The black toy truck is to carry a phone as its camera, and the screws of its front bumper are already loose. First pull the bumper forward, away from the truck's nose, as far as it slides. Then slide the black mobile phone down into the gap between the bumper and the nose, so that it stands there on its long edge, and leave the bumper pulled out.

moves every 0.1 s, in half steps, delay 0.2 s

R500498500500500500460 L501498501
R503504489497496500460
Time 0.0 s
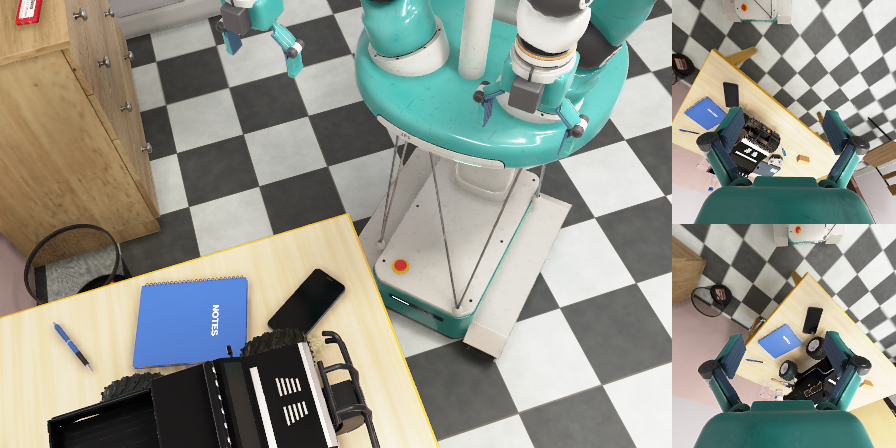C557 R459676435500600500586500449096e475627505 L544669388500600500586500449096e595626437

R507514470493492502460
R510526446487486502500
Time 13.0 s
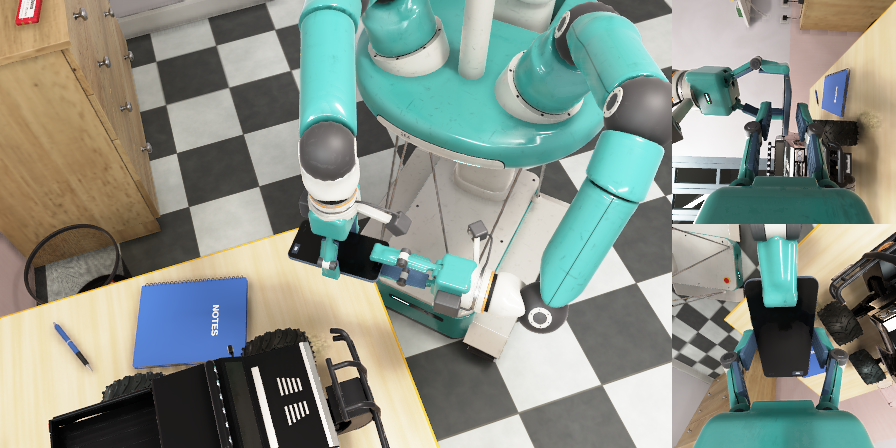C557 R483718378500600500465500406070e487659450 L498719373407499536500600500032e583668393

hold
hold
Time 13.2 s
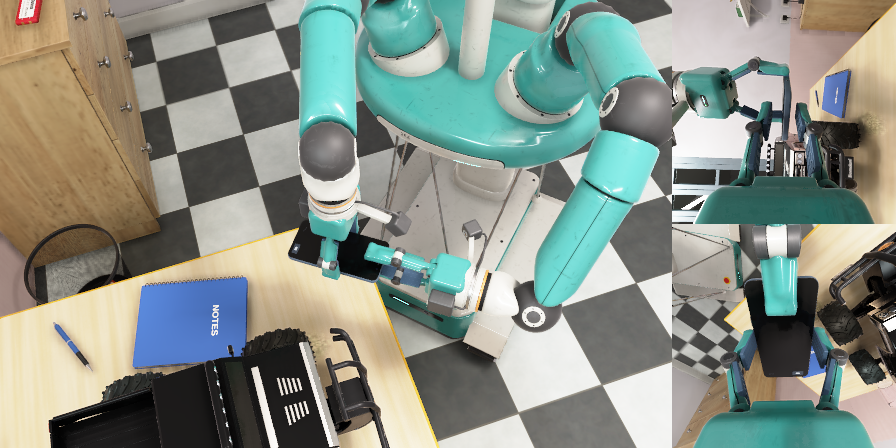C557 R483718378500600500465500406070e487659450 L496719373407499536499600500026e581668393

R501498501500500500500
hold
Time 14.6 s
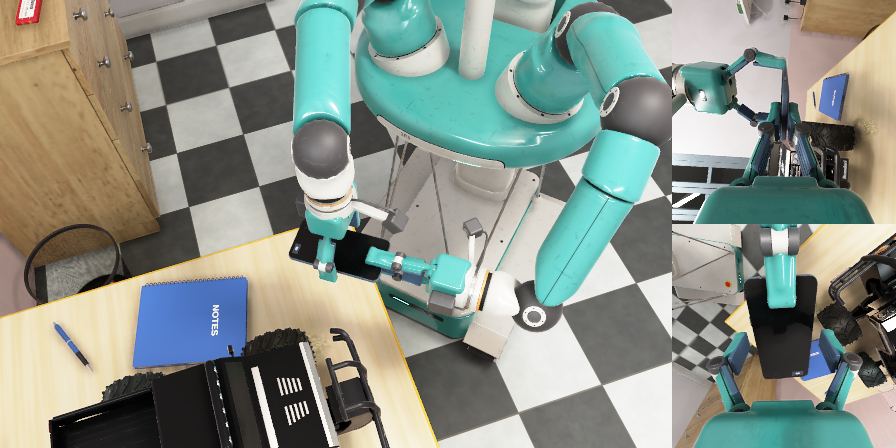C557 R483717378505600498465500406087e486659451 L497719373407500536503599510008e581668393

R485480507485500461500 L500496503574500472500
R485478507484500459500 L500496503576500473500
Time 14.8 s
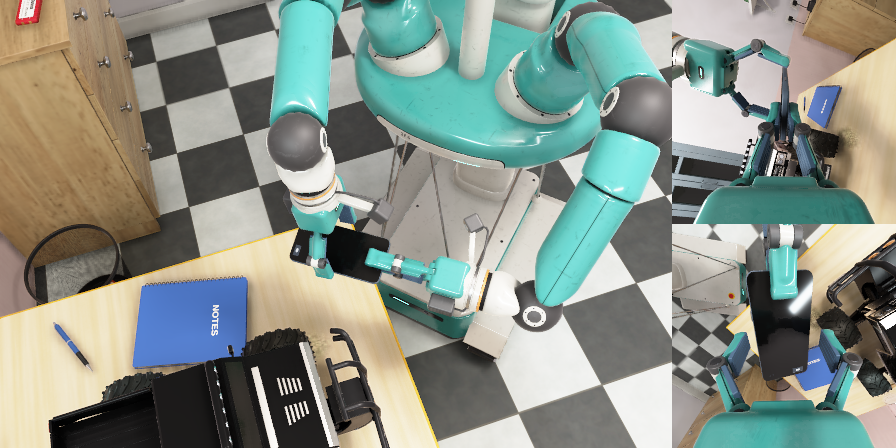C557 R481716379517598494465500406087e482657453 L497719373407500536512594532008e581668393

R485478507484500459500 L501496501576500473500
R485478507485500461500 L500496500576500473500
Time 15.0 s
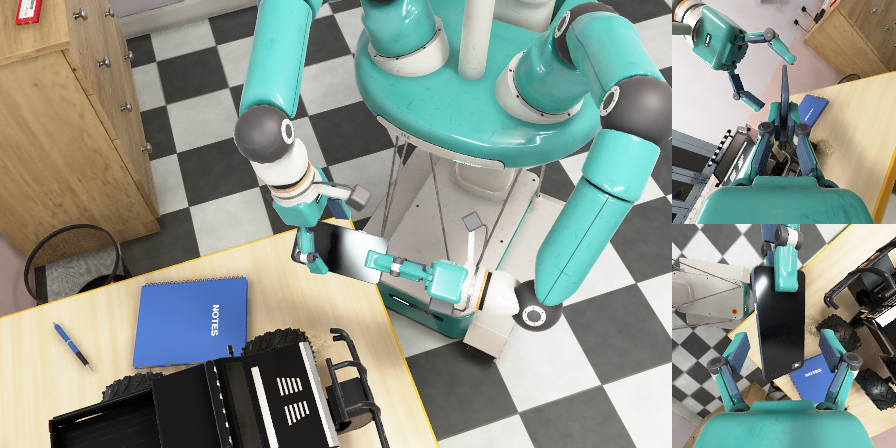C557 R480714380532594488465500406087e476656456 L496719373407500536522579557008e581667393

R485480507487500459500 L500496500576500473500
R485480507487500459463 L501498501573500473500
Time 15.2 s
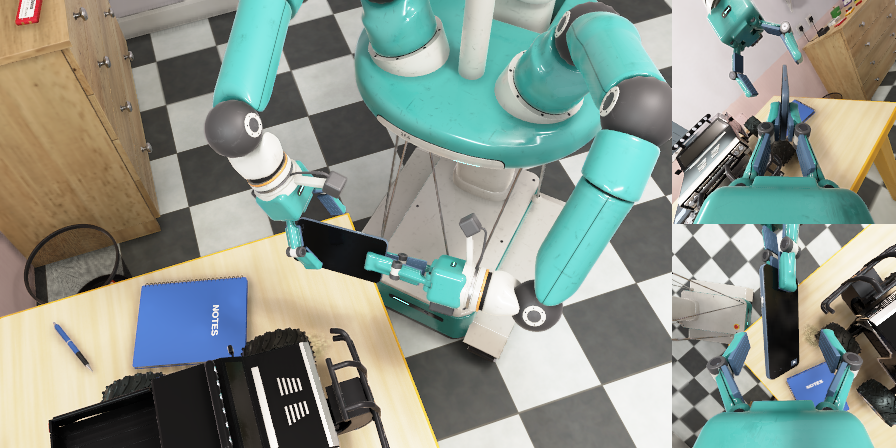C557 R478712380546587482465500406087e471655459 L496719373407500536529557577008e581668393

R487482507488500466500 L501496501560500478500
R492486506491500478460 L501496501546500484500
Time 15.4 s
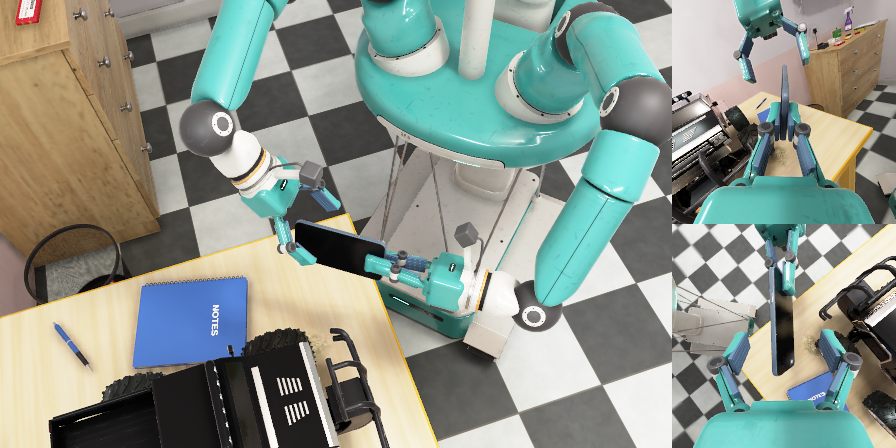C557 R476710381558578478465500407087e466656461 L496719373407500536534530589008e581668393

R496490504496500487460 L501496501525500491500
R500496503499500496460
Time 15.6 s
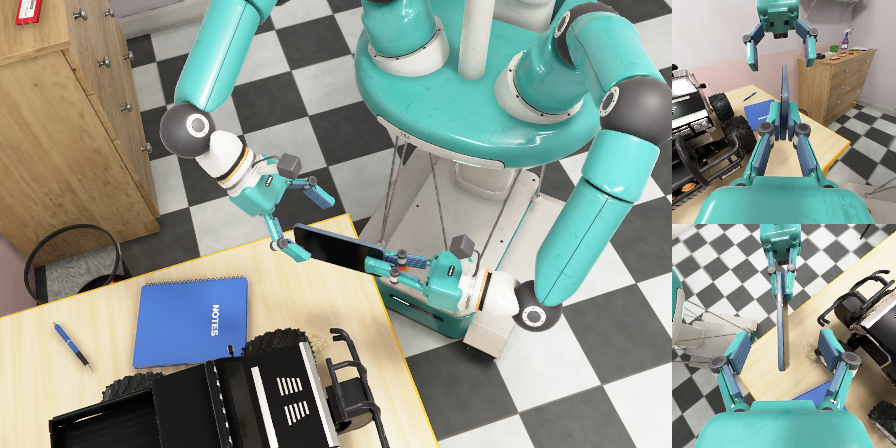C557 R474708382567570475464500407081e463658463 L496719373407500536536507593008e581668393

R501498501500500500460
R501496501500500500460
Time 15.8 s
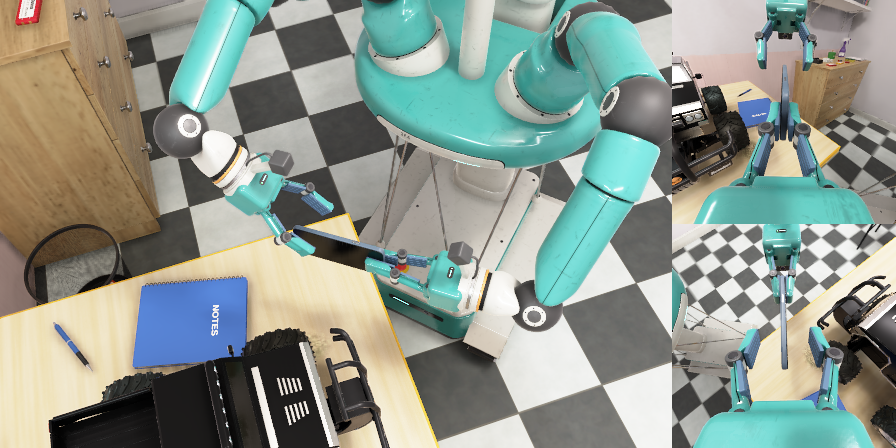C557 R474708382569567474464500407056e461659463 L496719373407500536536500593008e581668393

R501496501500500500465
hold
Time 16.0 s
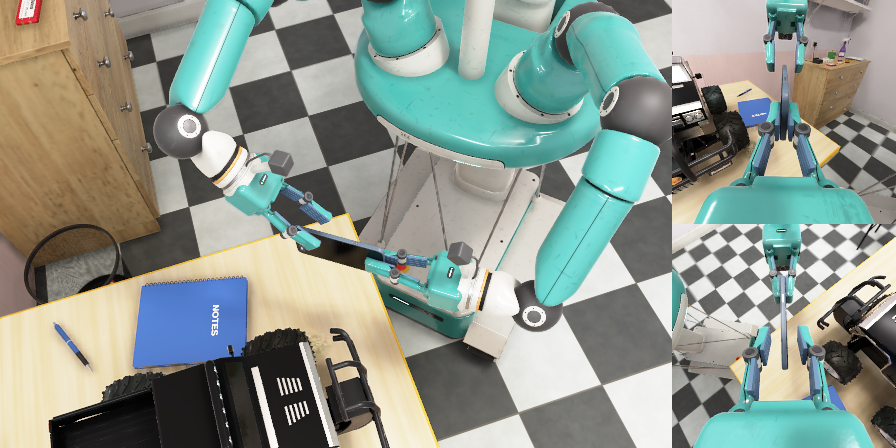C557 R474708382569567474464500407027e461659463 L496719373407500536536500593008e581668393

hold
hold
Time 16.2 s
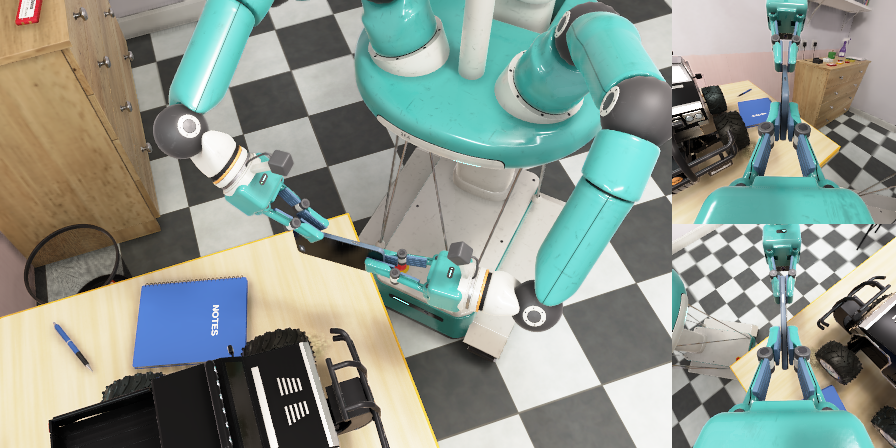C557 R474708382569567474465500407008e461659463 L496719373407500536536500593008e581668393

hold
L500496503500500500522
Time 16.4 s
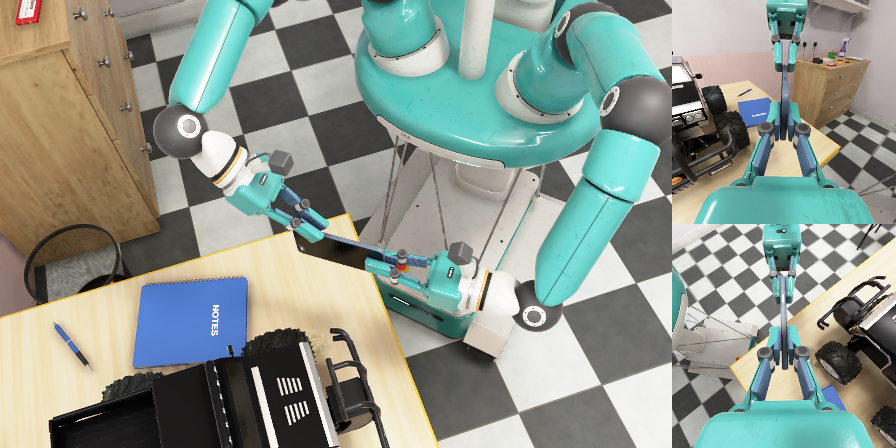C557 R474708382569567474464500407008e461659463 L496719373407500536536500593008e581668393

hold
hold
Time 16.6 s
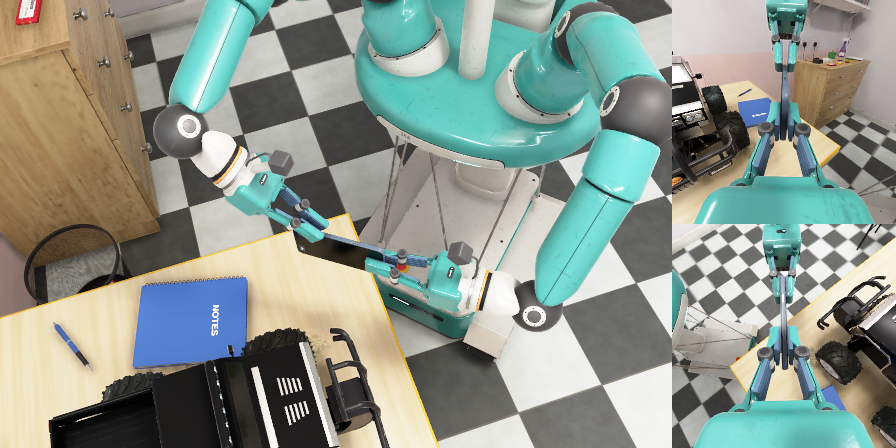C557 R474708382569567474464500407008e461659463 L496719373407500536536500593008e581668393

L501498501
hold
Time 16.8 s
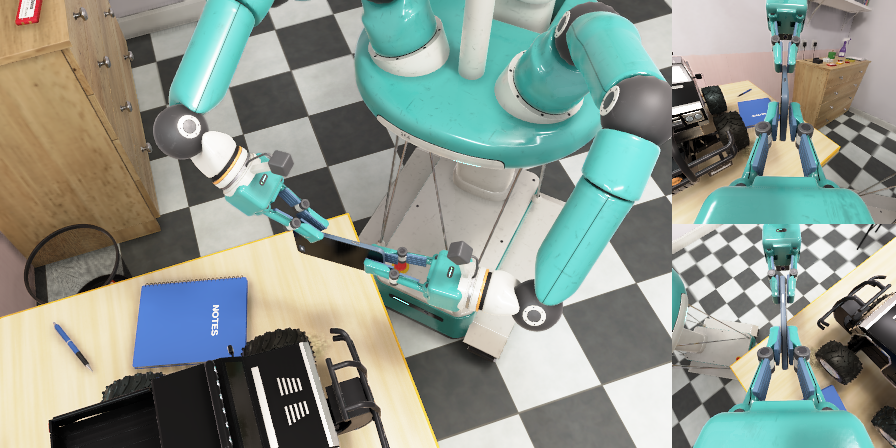C557 R474708382569567474464500407008e461659463 L496719373407500536536500593018e581667393

hold
L507496498
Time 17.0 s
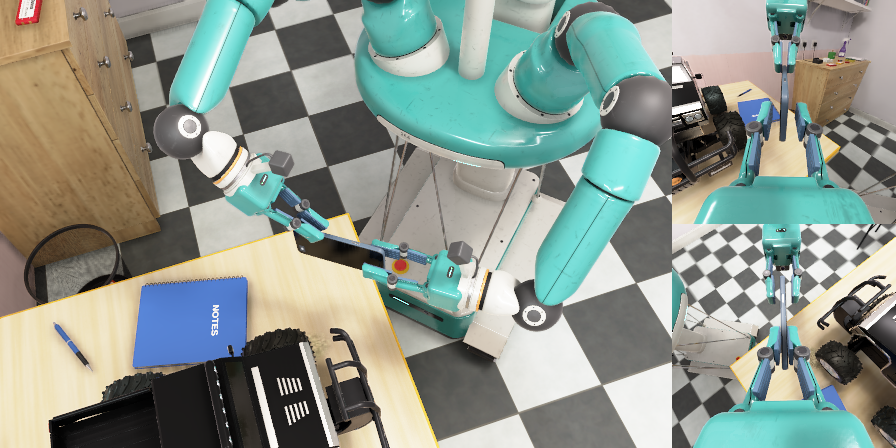C557 R474708382569567474464500407008e461659463 L496719373407500536536500593030e581667393

L537496488
R501496499500502500500 L567498476
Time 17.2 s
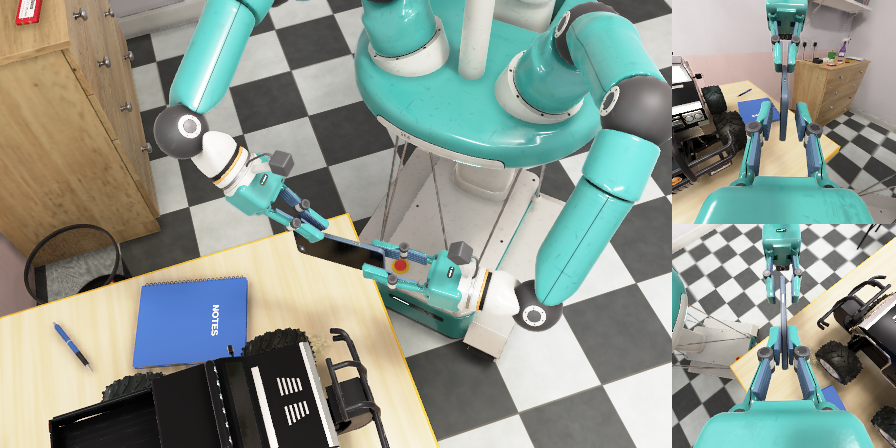C557 R474708382569567474464500407008e461659463 L497719373407500536536500593030e581668393

R501492484500514500500 L583498469
R499486469500528500500 L579496467
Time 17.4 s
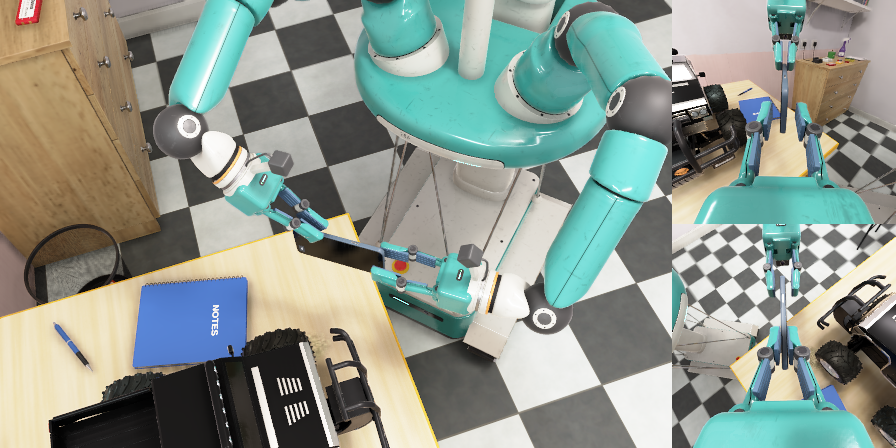C557 R474708382569567474464500407008e461659463 L502719371407500536536500593030e583668393

R496480452500542500500 L565496473
R495476439499554499500 L548496479
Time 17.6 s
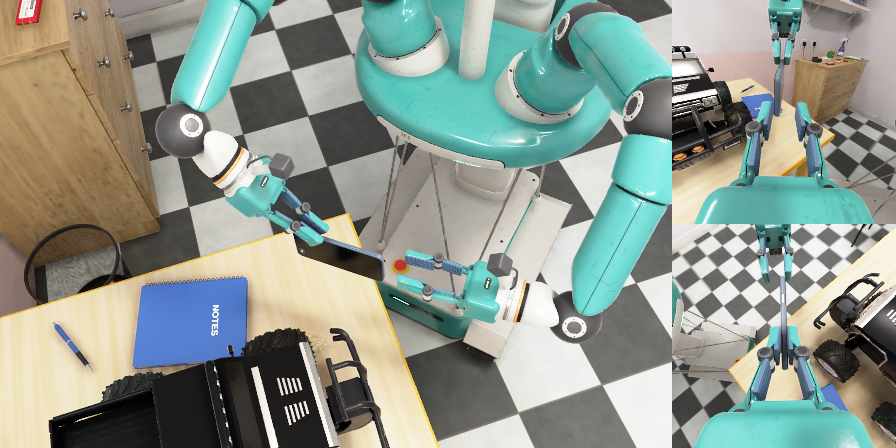C557 R474707379567567469458500409008e461658463 L511719367406500535535500594030e589668393

R496474435499558499500 L525498488
R496474435499558501500 L508498497
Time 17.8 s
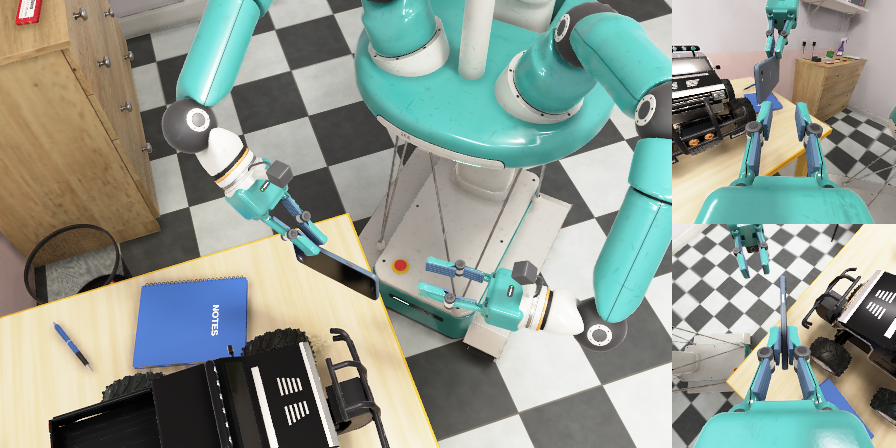C557 R474705373561567458442501418008e462656464 L517719364407500536536500593030e593669392

R496476432499560501500
R496478429497558500500
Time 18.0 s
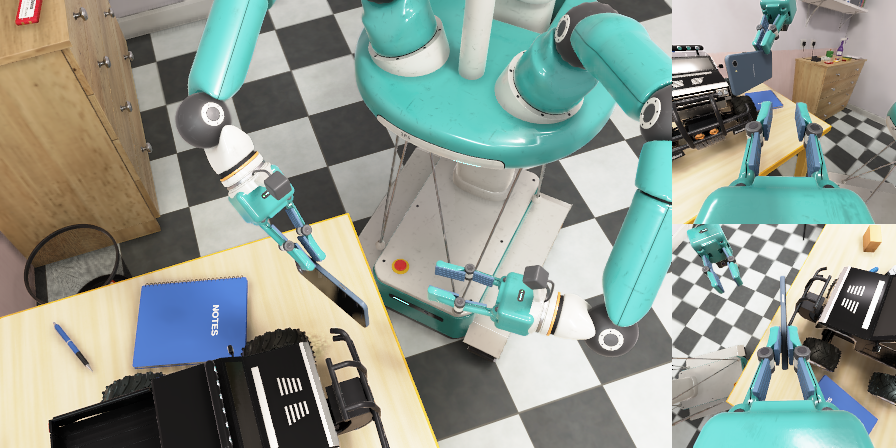C557 R473703366550567445426501433008e465653465 L519719363407500536536500593030e594670392

R502484429499548499500
R506492431500536500500
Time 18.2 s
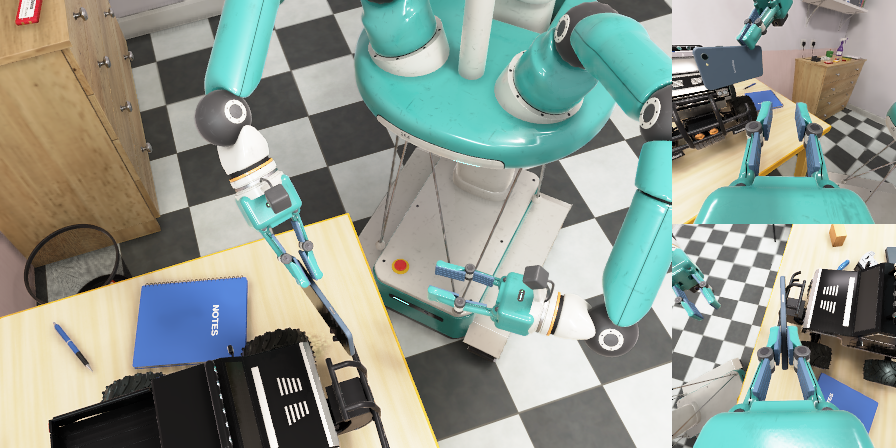C557 R472701358536567436413500451008e468651465 L519719363407500536536500593030e594670392

R510502443499520501500
R511506460
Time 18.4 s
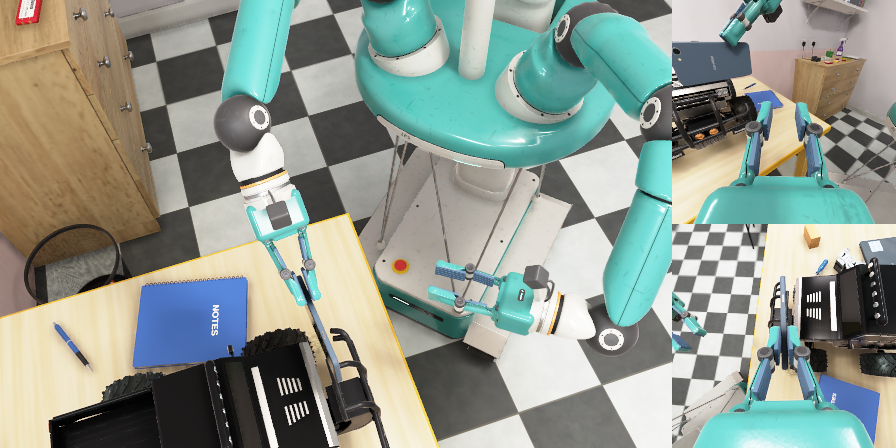C557 R473700350526567431406501466008e471652462 L519719363407500536536500593030e594670392

R505502480 L500496503
hold
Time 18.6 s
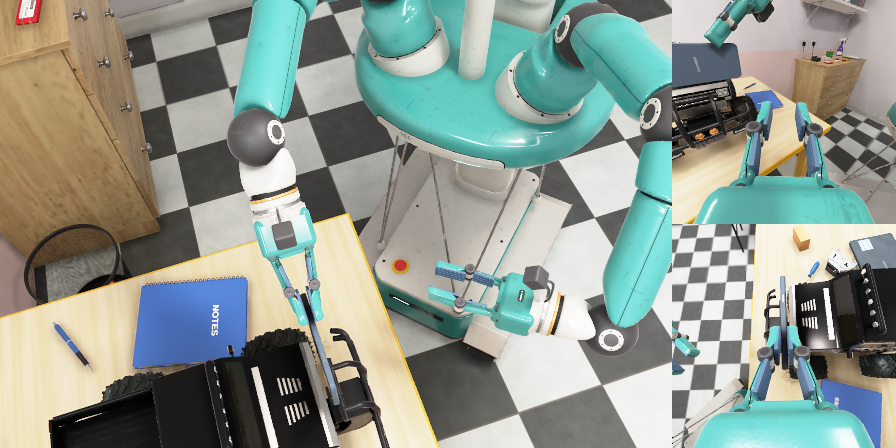C557 R473701345522567429404500471008e475656457 L519719363407500536536500593030e594670392

hold
hold
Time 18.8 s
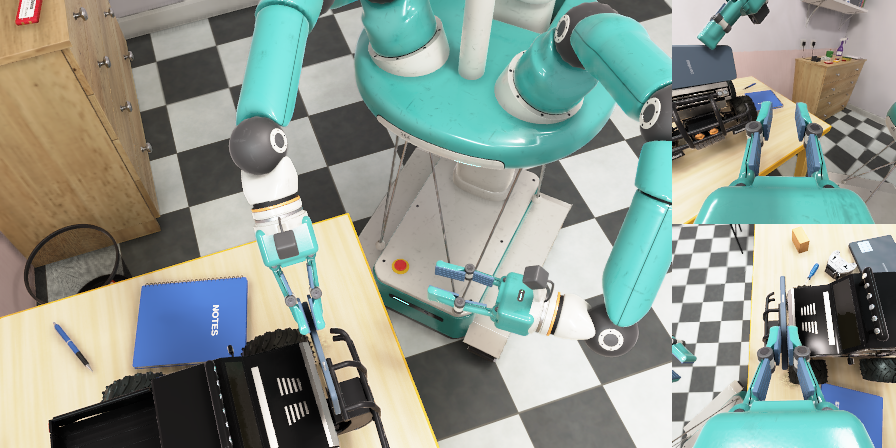C557 R474701343521567429404500471008e475659455 L519719363407500536536500593030e594670392

R503504500
R503512497
R503522491
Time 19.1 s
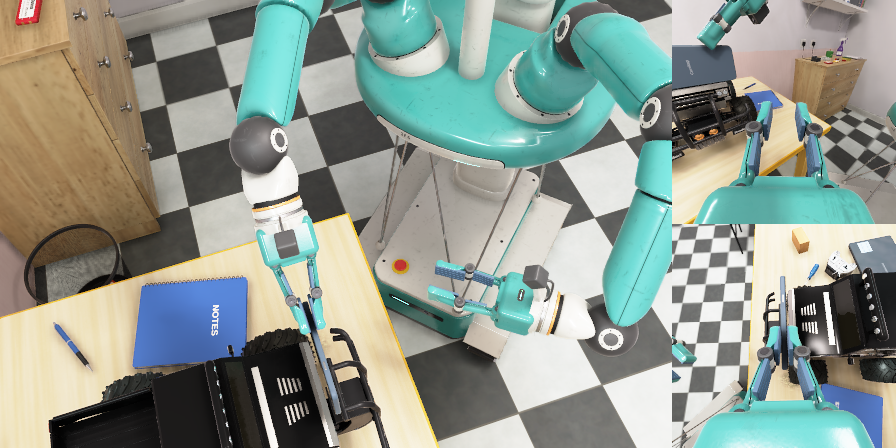C557 R474701343521567429404500471008e475658455 L519719363407500536536500593030e594670392

R503530489
R505538489
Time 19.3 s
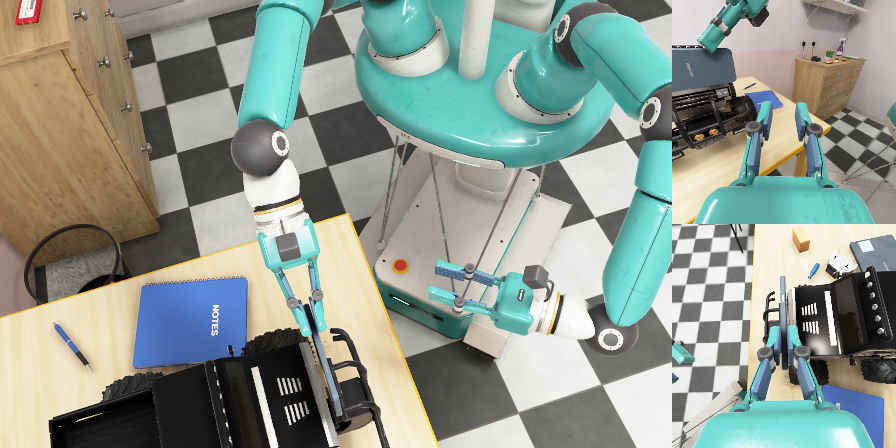C557 R474703342521567429404500471008e476659454 L519719363407500536536500593030e594670392

R505538489
R505540489
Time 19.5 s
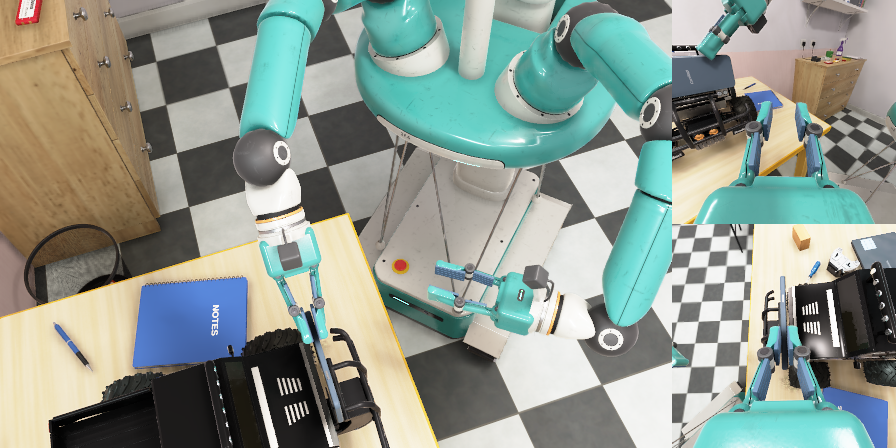C557 R475707341521567429404500471008e476662453 L519719363407500536536500593030e594670392

R504538487
R504534490
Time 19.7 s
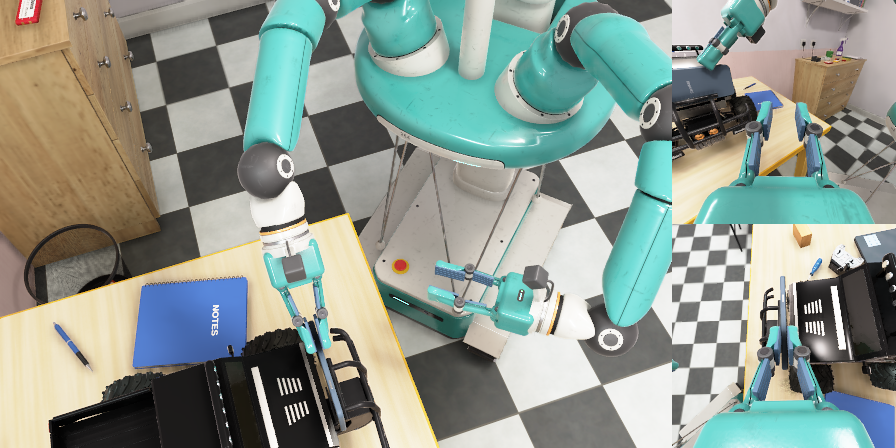C557 R475712339521567429404500471008e476664451 L519719363407500536536500593030e594670392

R503528494
R503518497
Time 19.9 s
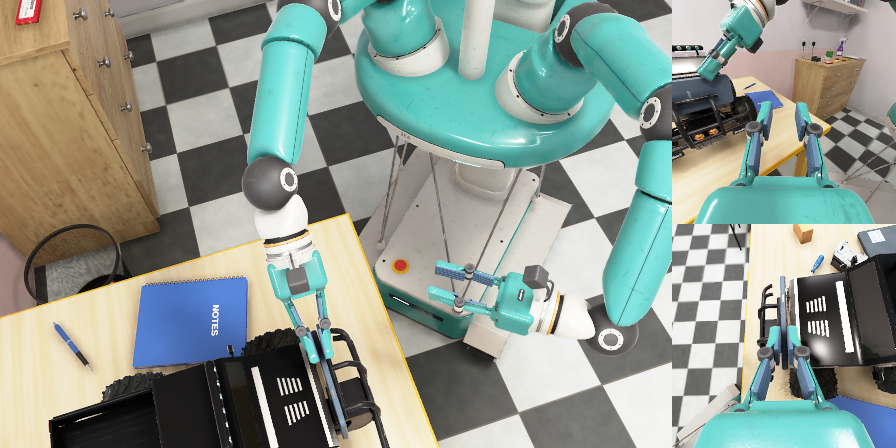C557 R476716338521567429404500471008e476667449 L519719363407500536536500593030e594670392

R503510500
hold
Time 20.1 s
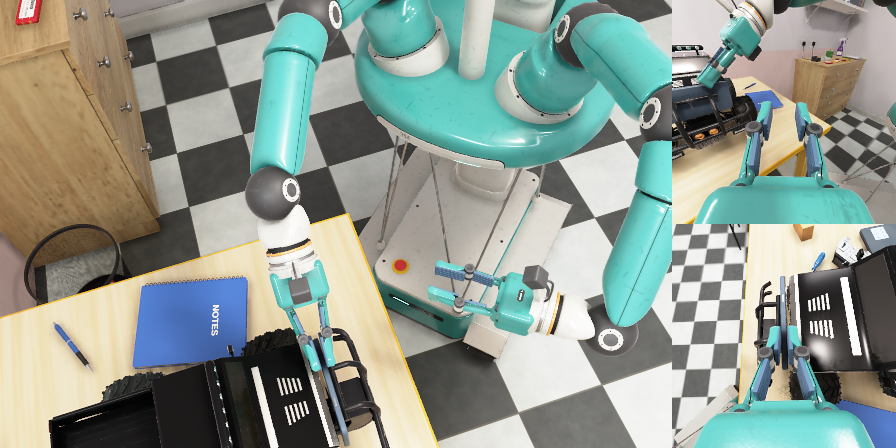C557 R476720337521567429404500471008e476669448 L519719363407500536536500593030e594670392

R501498501
hold
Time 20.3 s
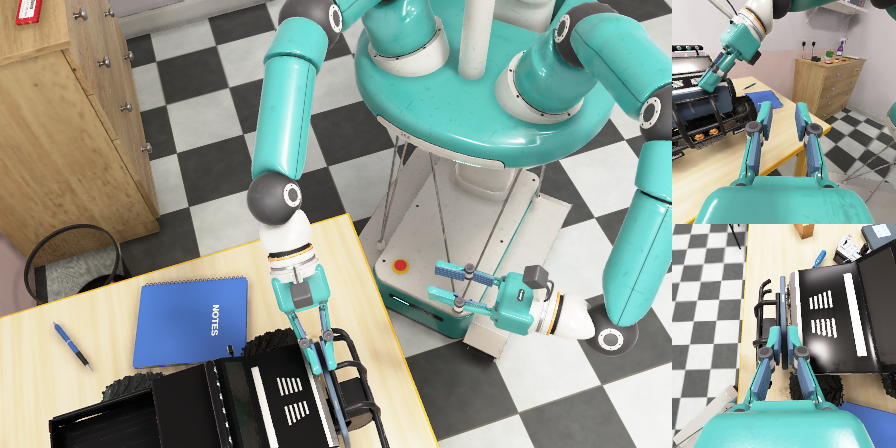C557 R476722336521567429404500471008e476670448 L519719363407500536536500593030e594670392

hold
R501498501500500500510
R501498501500500500507
hold
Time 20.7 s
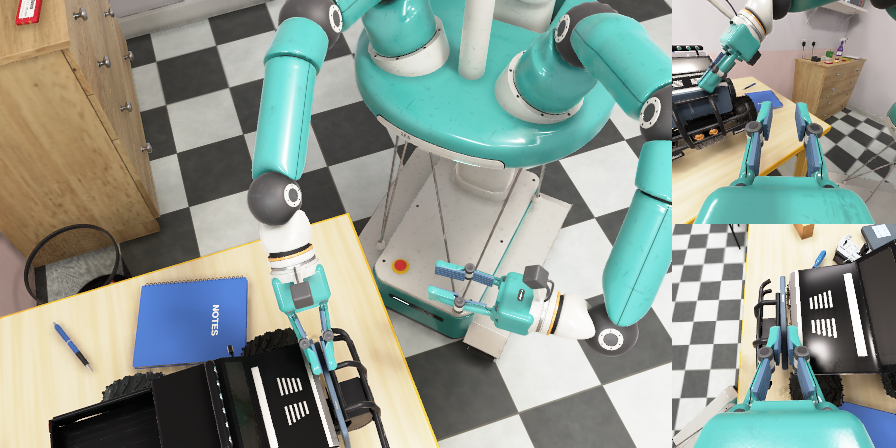C557 R476722336521567429404500471008e476670448 L519719363407500536536500593030e594670392

hold
hold
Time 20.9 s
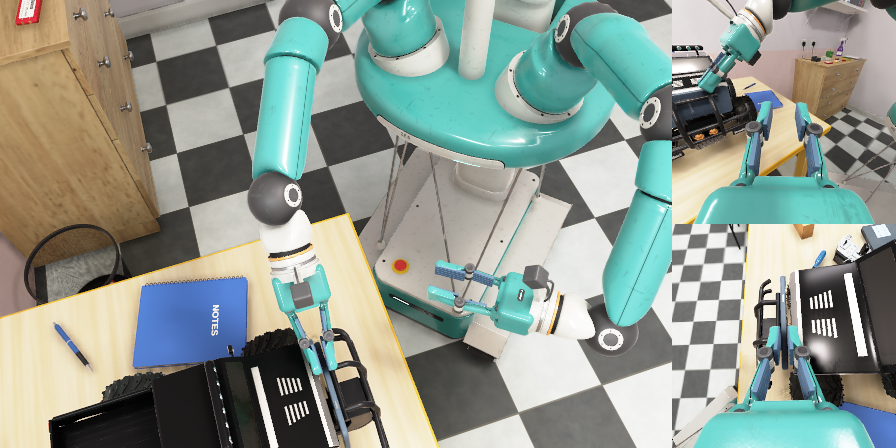C557 R476722337521567429404500471012e476670448 L519719363407500536536500593030e594670392

hold
R500492500
R500480500
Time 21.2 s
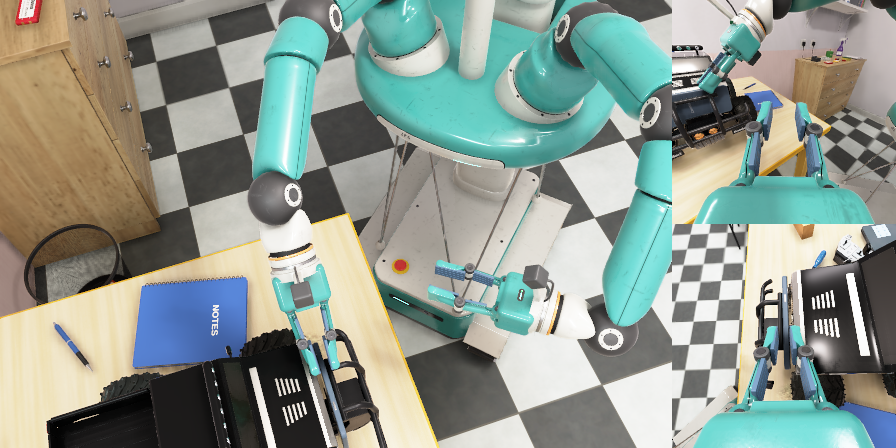C557 R476722337521567429404500471015e476670448 L519719363407500536536500593030e594670392

R496460513
R491440536
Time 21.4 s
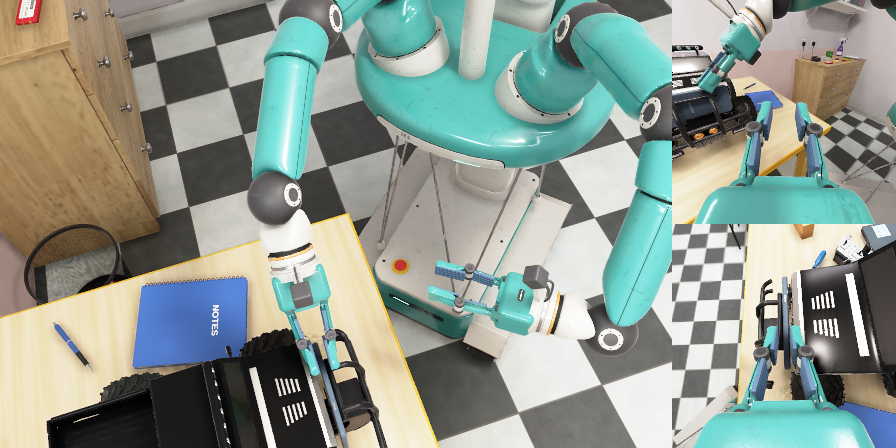C557 R476721336521567429404500471015e476670448 L519719363407500536536500593030e594670392

R484430557500500500540
R479428571500500500540
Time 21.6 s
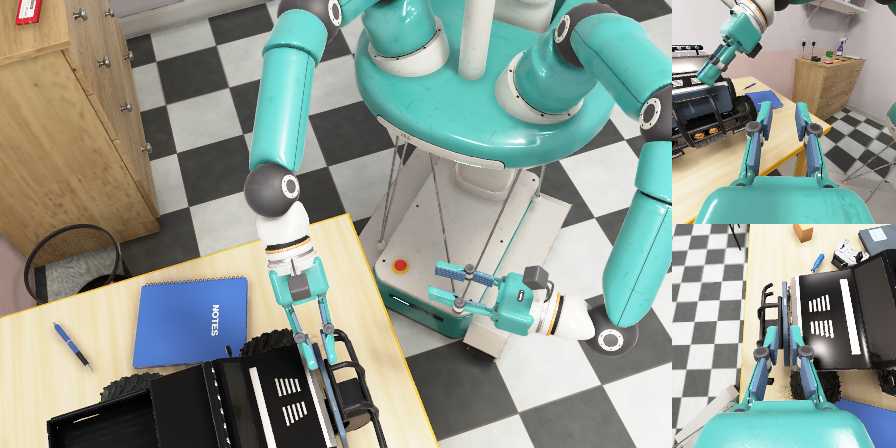C557 R475716338521567429404500471015e476668449 L519719363407500536536500593030e594670392

R480436570500500500540
R484448557501500499540
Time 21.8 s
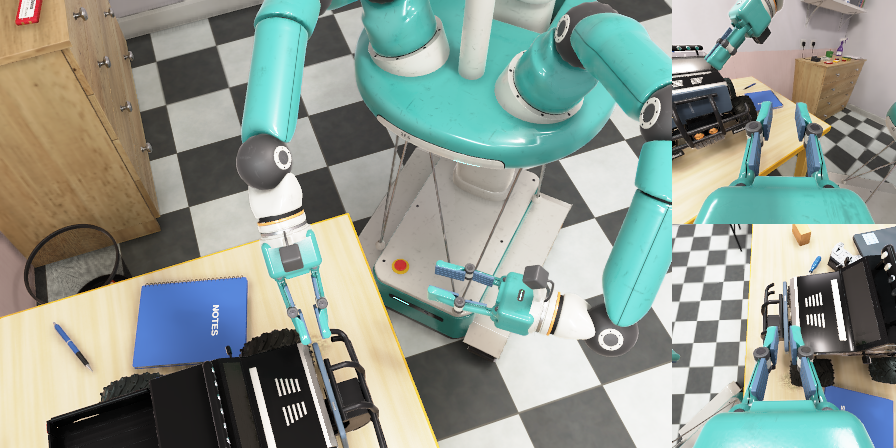C557 R473709345521567429404500471016e474659455 L519719363407500536536500593030e594670392

R489466537501500499539
R496484516
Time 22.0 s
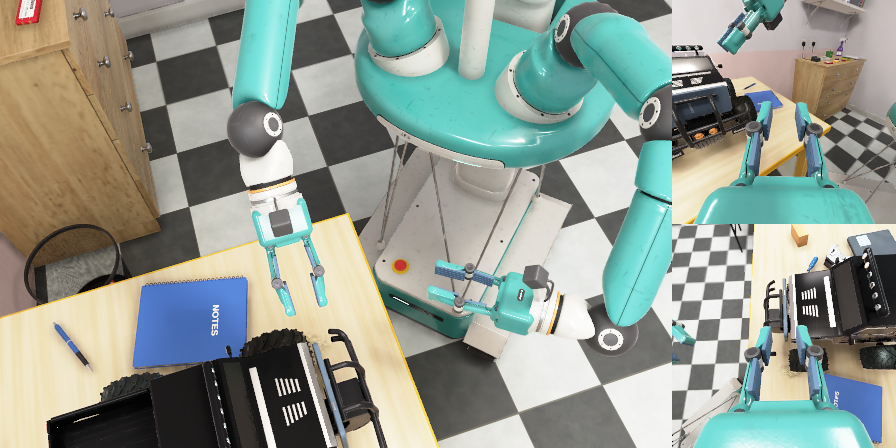C557 R471702352521566428404499472038e472651462 L519719363407500536536500593030e594670392

hold
hold
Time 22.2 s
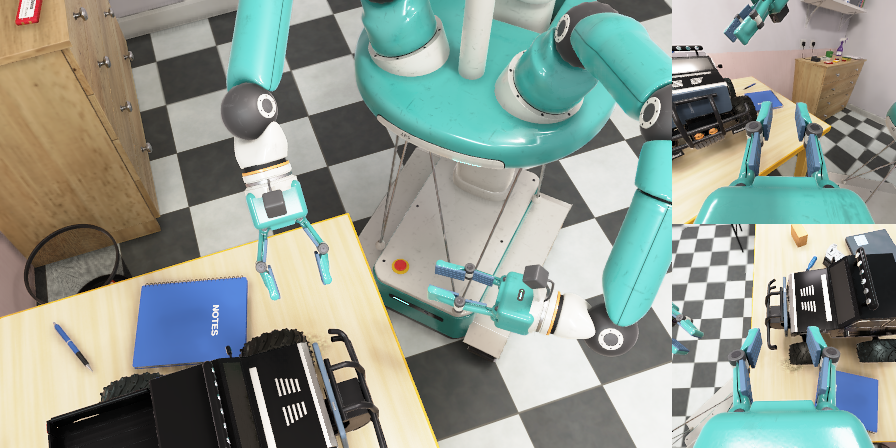C557 R470699355521567428404500472059e471648466 L519719363407500536536500593030e594670392

hold
hold
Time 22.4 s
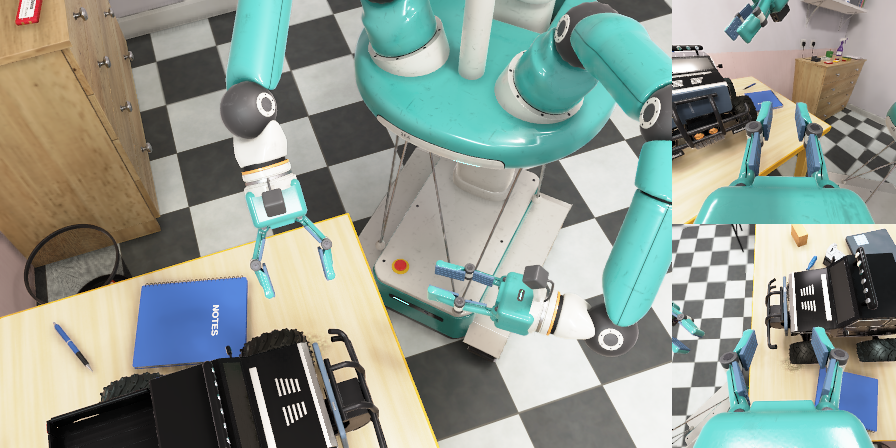C557 R470699356521567429404500472070e471647467 L519719363407500536536500593030e594670392

hold
hold
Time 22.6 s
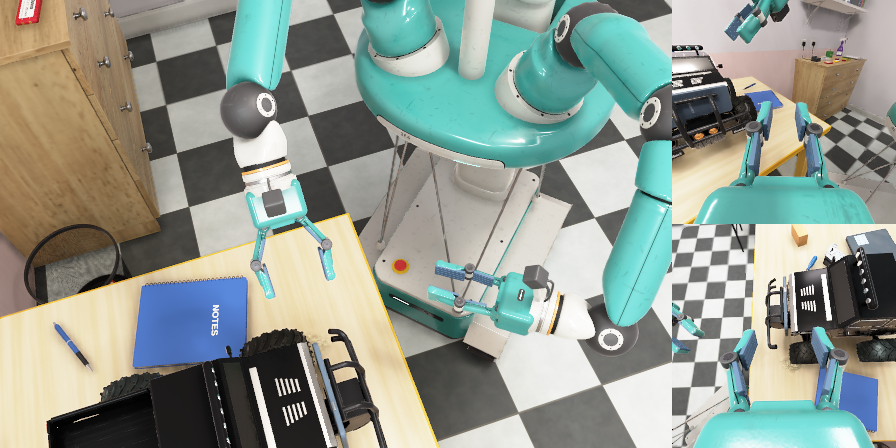C557 R470699356521567429404500472070e471647467 L519719363407500536536500593030e594670392

hold
hold
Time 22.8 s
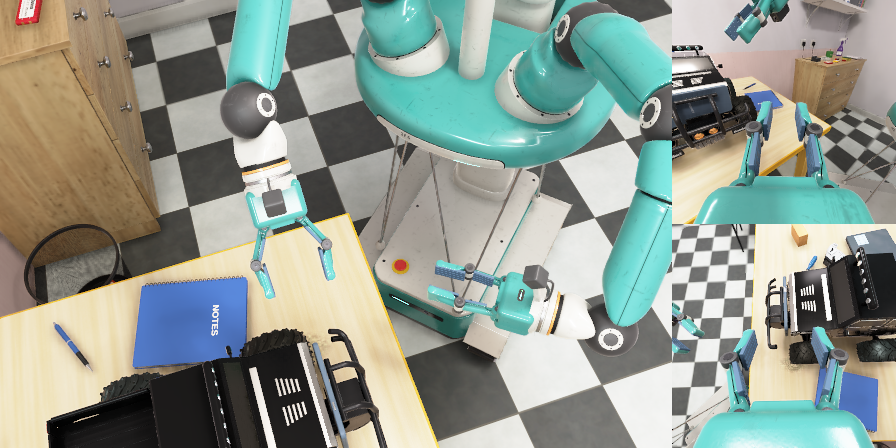C557 R470699356521567429404500472070e471647467 L519719363407500536536500593030e594670392

hold
hold
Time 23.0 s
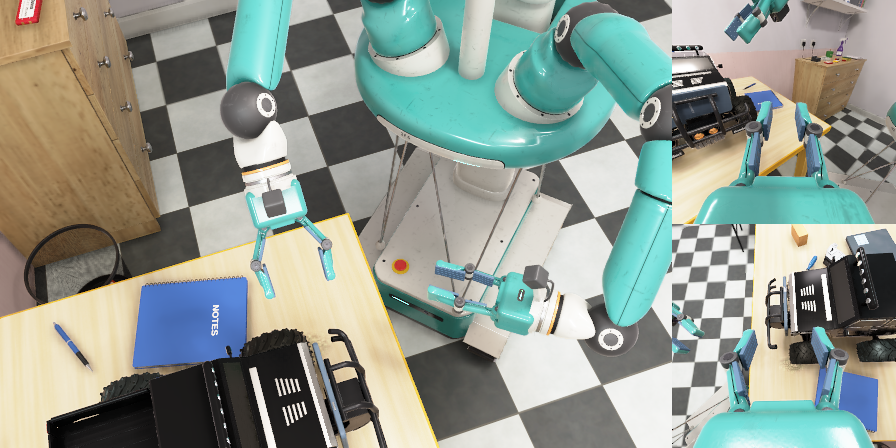C557 R470699356521567429404500472070e471647467 L519719363407500536536500593030e594670392

hold
hold
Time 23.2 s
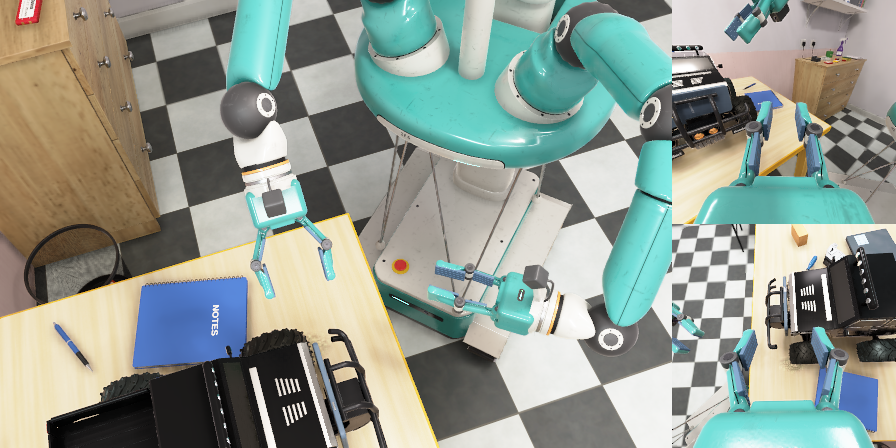C557 R470699356521567429404500472070e471647467 L519719363407500536536500593030e594670392

done
